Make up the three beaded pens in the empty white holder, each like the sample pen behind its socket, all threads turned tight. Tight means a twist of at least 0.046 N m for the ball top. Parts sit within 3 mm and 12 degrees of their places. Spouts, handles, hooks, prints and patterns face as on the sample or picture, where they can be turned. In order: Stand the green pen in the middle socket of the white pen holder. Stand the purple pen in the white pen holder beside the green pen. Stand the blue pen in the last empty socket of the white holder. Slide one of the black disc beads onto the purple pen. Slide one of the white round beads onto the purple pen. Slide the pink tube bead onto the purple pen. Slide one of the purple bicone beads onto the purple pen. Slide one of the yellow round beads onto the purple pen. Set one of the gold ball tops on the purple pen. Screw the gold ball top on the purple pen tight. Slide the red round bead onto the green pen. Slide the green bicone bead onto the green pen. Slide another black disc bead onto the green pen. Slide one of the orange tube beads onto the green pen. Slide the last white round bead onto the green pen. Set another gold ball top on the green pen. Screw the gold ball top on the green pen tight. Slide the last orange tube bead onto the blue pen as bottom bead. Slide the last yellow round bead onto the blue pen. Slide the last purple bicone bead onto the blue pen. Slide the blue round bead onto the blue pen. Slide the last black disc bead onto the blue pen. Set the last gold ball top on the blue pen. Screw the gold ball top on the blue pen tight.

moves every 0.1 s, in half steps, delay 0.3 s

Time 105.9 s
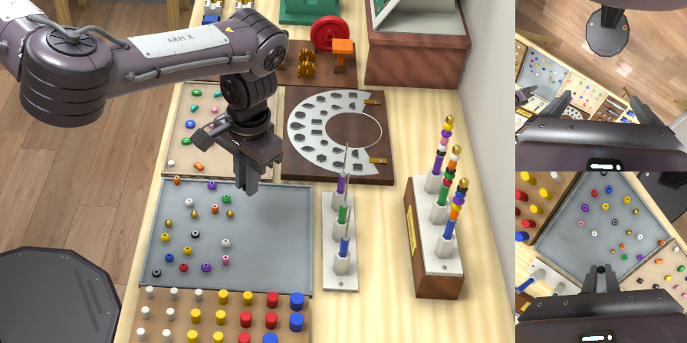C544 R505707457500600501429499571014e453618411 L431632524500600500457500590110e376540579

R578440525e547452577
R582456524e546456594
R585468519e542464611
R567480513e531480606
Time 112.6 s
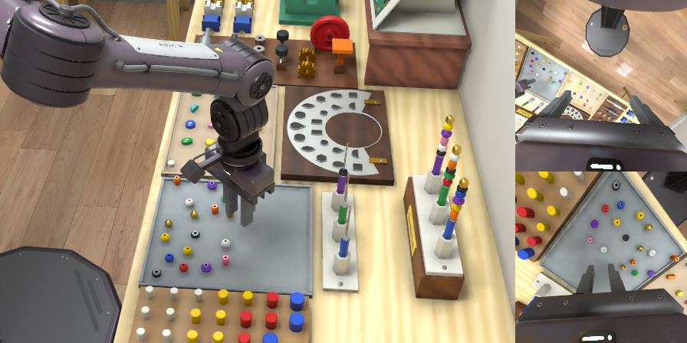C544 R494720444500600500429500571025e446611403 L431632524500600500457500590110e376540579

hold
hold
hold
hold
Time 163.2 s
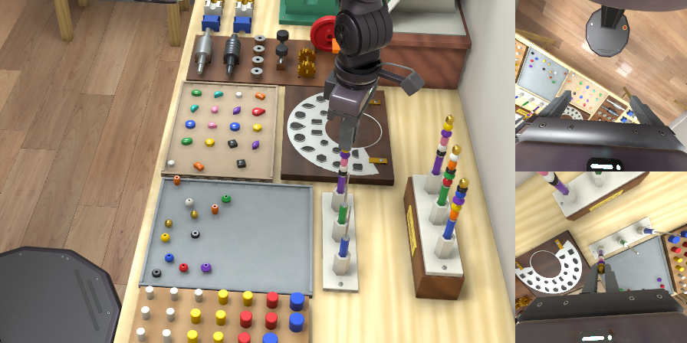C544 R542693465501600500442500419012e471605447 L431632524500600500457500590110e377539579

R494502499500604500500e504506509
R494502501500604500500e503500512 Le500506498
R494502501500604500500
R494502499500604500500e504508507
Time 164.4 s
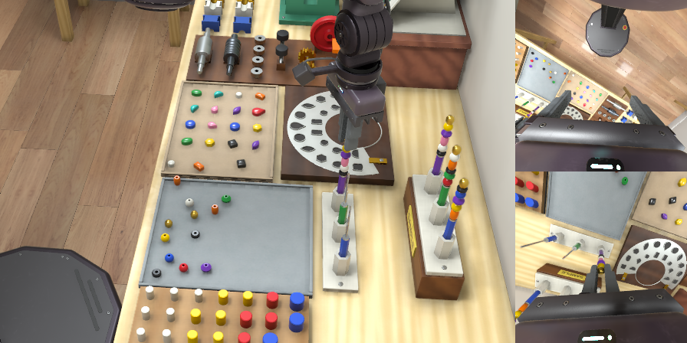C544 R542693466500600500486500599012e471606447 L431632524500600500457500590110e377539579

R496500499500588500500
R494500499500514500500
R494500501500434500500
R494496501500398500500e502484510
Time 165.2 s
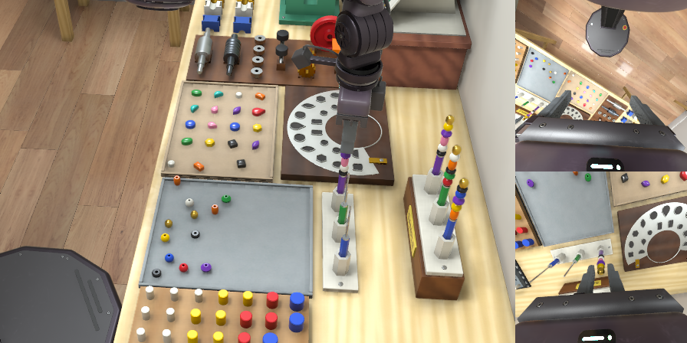C544 R542694465500600500495500600023e471605448 L431632524500600500457500590110e376540579

R496496501500392500500
R496498499500392500500
R496496499500394498500
R494496501500394498500e499500506
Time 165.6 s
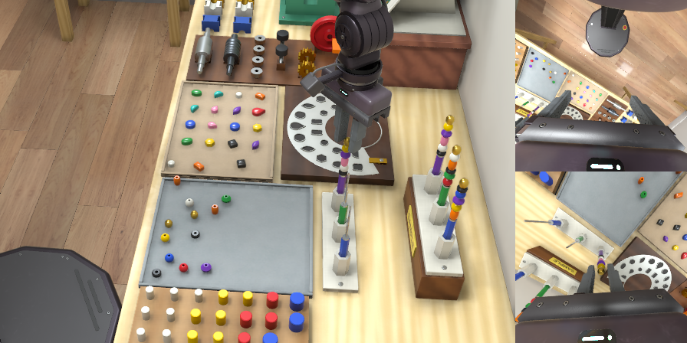C544 R542694466500600500423500564023e471603448 L431632524500600500457500590110e376540579

R494496501500394500500e504512507
R494500499500392500500
R496498501500392500500e504504509
R496496501500392500500e505510511
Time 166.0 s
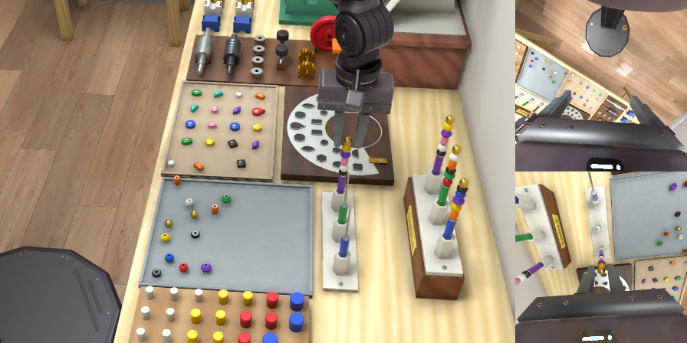C544 R541693466500600500401500487023e471601448 L431632524500600500457500590110e376540579

R494498501500394500500
R496498501500394498500e502504508
R496496501500392498500
R494498499500392500500e502510510
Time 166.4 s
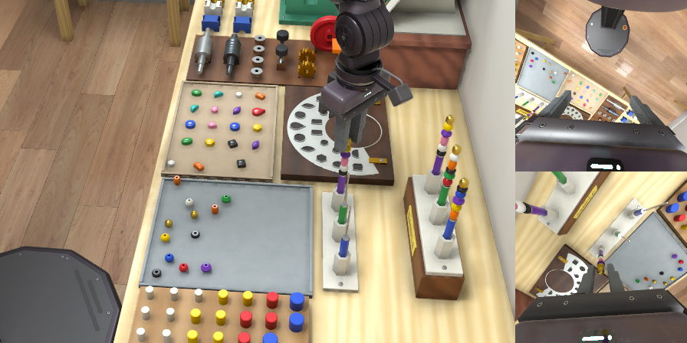C544 R542693466500600500451500413023e471601448 L431632524500600500457500590110e376540579

R494496501500392500500
R494498499500394500500e502510510
R496496501500394500500
R494500499500394500500e502504510
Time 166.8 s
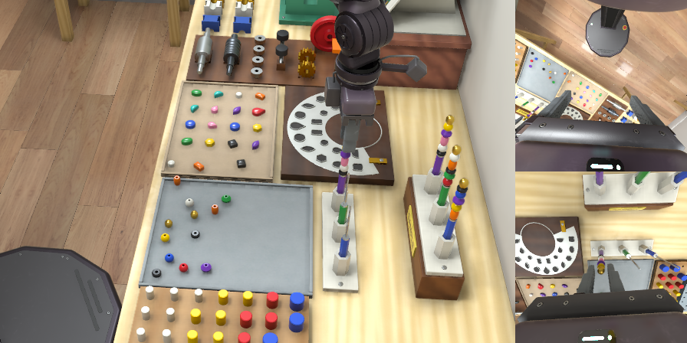C544 R541694465500600500522500402023e471601448 L431632524500600500457500590110e376540579

R497496503500392498500e500506510
R496496499500392498500e500508508
R494498501500392500484
R494498501500392500500
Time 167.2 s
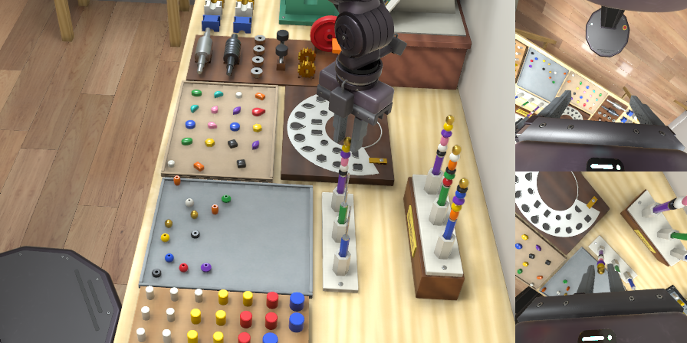C544 R542693466500600500591500459023e471601448 L431632524500600500457500590110e376540579

R494496501500400500500
R496496499500440500500
R496498501500480500500
hold
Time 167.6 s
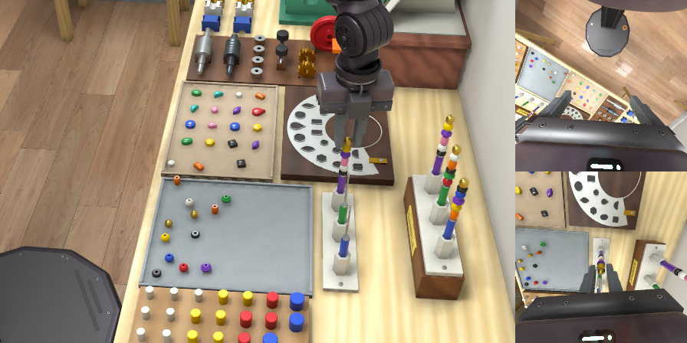C544 R542693466500600500596500528013e471598448 L431632524500600500457500590110e376540579

hold
hold
hold
hold
hold
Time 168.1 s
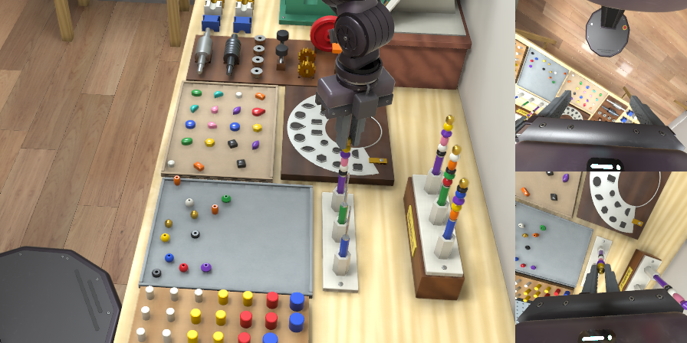C544 R542693466500600500593500536012e471598448 L431632524500600500457500590110e376540579

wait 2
R496498501500546500500
R496498501500592500500
R496498501500606500500
R496498501500606498500
R494498501500606498500
R494498501500606500500
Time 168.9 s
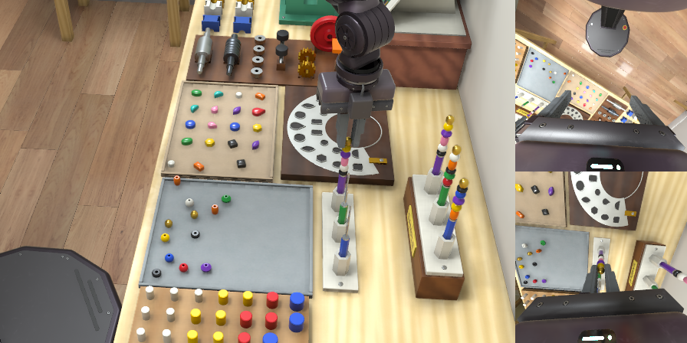C544 R542693466500600500598500482012e471601449 L431632524500600500457500590110e376540579

R496498501500608500500
R494498501500608500500
R494498501500606500500e504510509
R494498499500606500500 Le503500497
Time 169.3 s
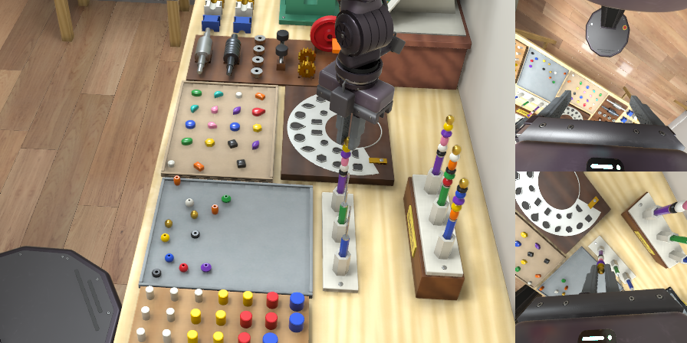C544 R542693466500600500553500415012e471605448 L431632524500600500457500590110e376540579

R494498501500606500500
R494500501500608500500e504504509
R494500501500608500500 Le505502497
R494498499500608500500
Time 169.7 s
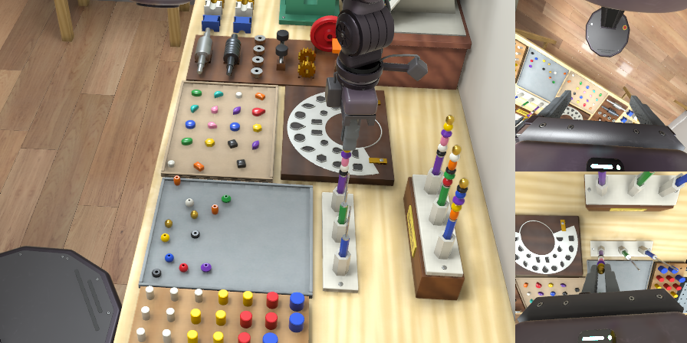C544 R542693466500600500474500404012e471607449 L431632524500600500457500590110e376539579

R494500501500606500500e504504507
R494500501500606500500 Le505504497
R494498499500608500500
R494498499500608500500e504504507
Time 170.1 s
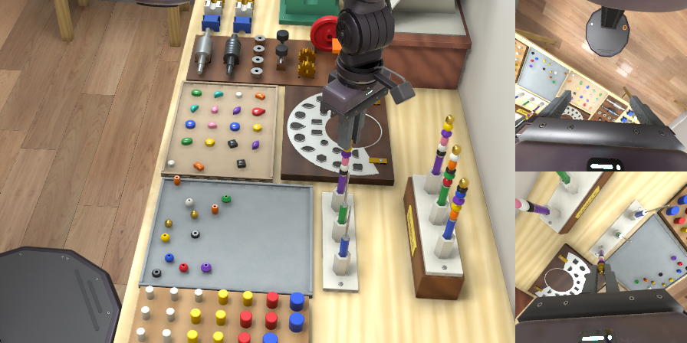C544 R542693466500600500411500454012e471606449 L431632524500600500457500590110e376540579

R494500499500606500500
R494498499500606500500e502500510
R492498502500608500500
R494498501500608500500e504502509
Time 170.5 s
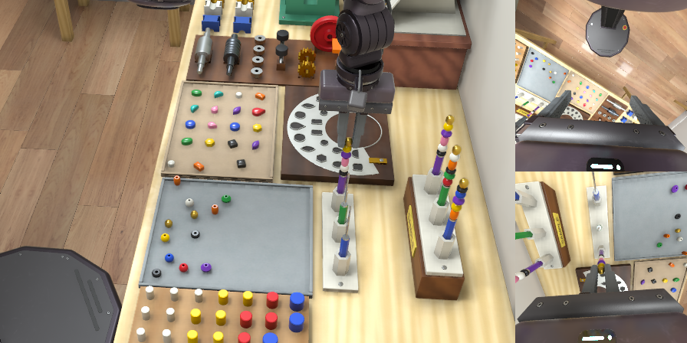C544 R542693466500600500403500525012e471607448 L431632524500600500457500590110e376540579

R494498501500608500500
R492498502500606500500e502504510
R492498502500606500500e502498510
R494498501502608500511e502502508
